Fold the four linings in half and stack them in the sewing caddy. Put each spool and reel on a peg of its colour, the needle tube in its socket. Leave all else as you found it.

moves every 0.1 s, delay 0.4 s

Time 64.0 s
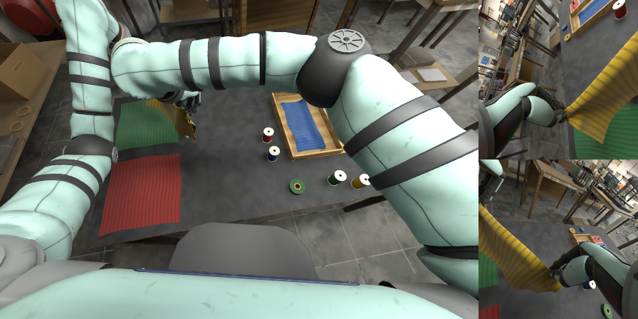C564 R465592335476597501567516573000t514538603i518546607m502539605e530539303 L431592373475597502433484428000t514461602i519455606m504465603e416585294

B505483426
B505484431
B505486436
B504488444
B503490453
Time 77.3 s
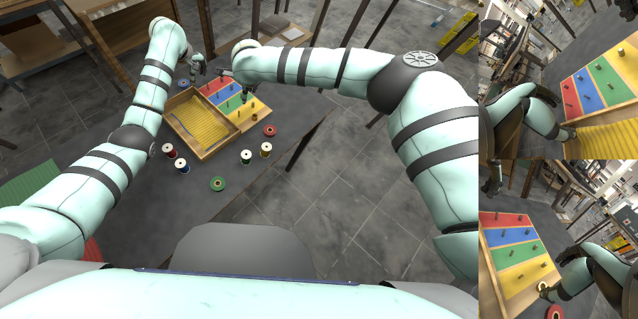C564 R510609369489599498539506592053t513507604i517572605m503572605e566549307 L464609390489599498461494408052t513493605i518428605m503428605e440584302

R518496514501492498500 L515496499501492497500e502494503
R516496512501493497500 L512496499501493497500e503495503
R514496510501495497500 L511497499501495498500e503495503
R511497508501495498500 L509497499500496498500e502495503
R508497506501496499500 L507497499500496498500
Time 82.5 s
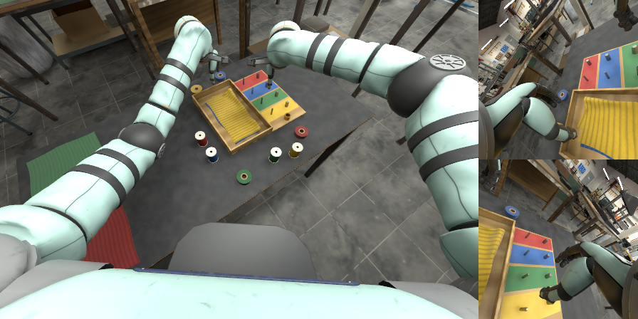C564 R527608384499600500513501599053t513507604i517572605m503572605e576549304 L478608390499600499487499401052t513493605i518428605m503428605e447583304

B477519554
B482515542
B489510527
B496505513
B499506512
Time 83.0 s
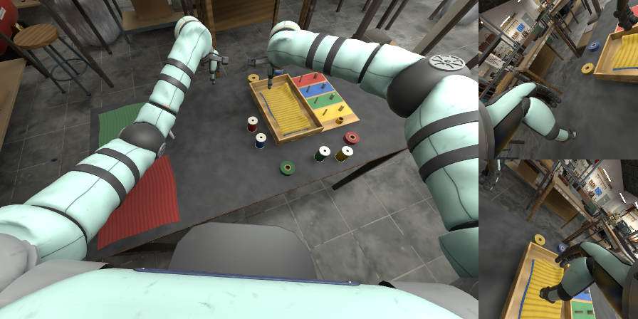C564 R528607384500600500513500599053t513507604i517572605m503572605e578549305 L479608391500600500487500401052t513493605i518428605m503428605e450583305

B500512523
B501520539
B501528552
B500533561
B500535566
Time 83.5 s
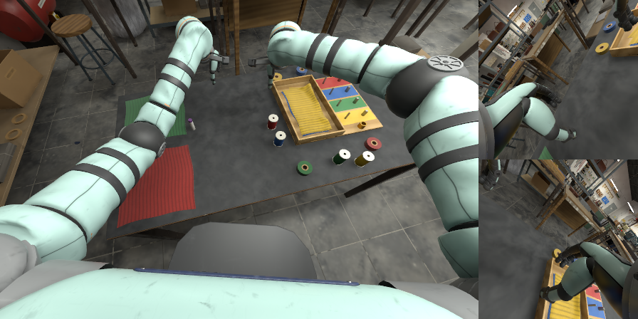C564 R528608385499600500513501599053t513507604i517572605m503572605e574550305 L478608391499600499486499401052t513493605i518428605m503428605e446583304

B500535567
B500533562
B500528553
B500522541
B500514527
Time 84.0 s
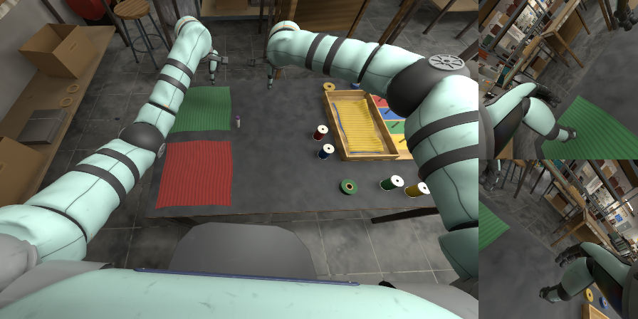C564 R528607384500600500513500599053t513507604i517572605m503572605e579549303 L479608391500600499487499401052t513493605i518428605m503428605e451583303

hold
hold
hold
hold
hold
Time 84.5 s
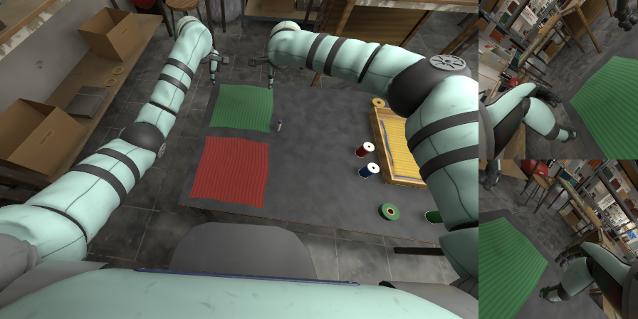C564 R529607384500600500513500599053t513507604i517572605m503572605e577549305 L480608391500600500487500401052t513493605i518428605m503428605e449583303

hold
hold
hold
hold
R500502499e498511501 L500502499e503502501
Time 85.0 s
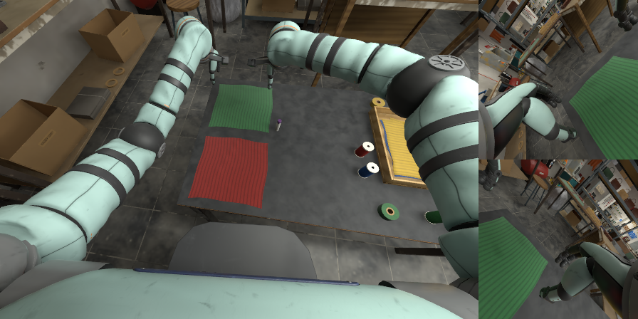C564 R528607384500600500513500599053t513507604i517572605m503572605e574549306 L479608391500600500487500401052t513493605i518428605m503428605e446583303

R499511499e501528502 L500511499e505513502
R500521499499500500500e503542503 L500520499499500500500e507526502
R500526499e504548504 L500526499e508532503
R500527500e503548503 L500527500e507533502
R500521499e503542504 L500520499e507531503
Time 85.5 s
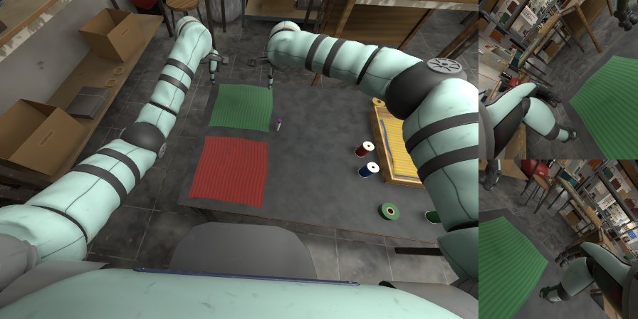C564 R528608384500600500513500599053t513507604i517572605m503572605e574550305 L479608391500600500487500401052t513493605i518428605m503428605e446583303

R500516497e503540504 L500515498e508530503
R500510497501500500500e502540504 L500511497e511529504
Re500535504 L500503498501500500500e512523505
R500497499 L500497499e509509503
Re495505500
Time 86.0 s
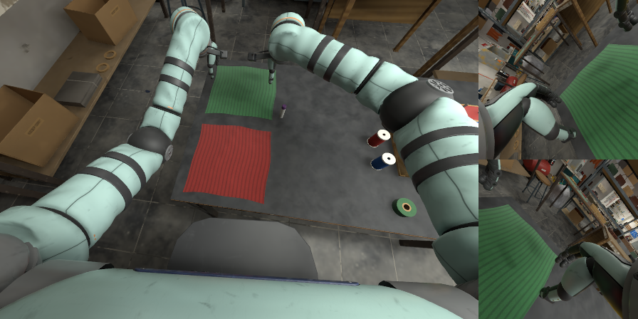C568 R527608377500600499513501599053t513507604i517572605m503572605e577560299 L478608383500600499487499401052t513493605i518428605m503428605e449586295

L501496497
hold
hold
R500503501 L500503501
R500506501501500500500 L500506501e492499503
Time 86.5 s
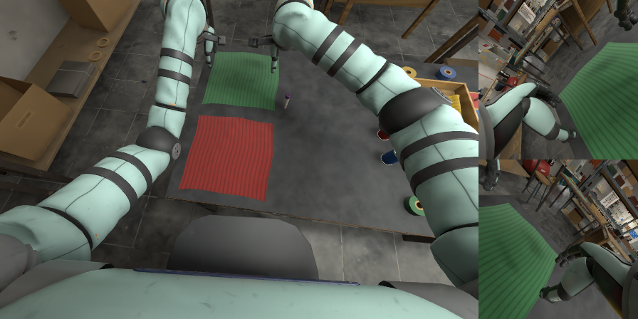C570 R527602372499600499513501599053t513507604i517572605m503572605e578566296 L478603379500600500487500401052t513493605i518428605m503428605e454589292

R500509501 L499509502e486499504
R500512502 L499512503e485498504
R500514503 L500515503e486497503
R500515503 L500515503e487497503
R500514502 L499514503e488496504
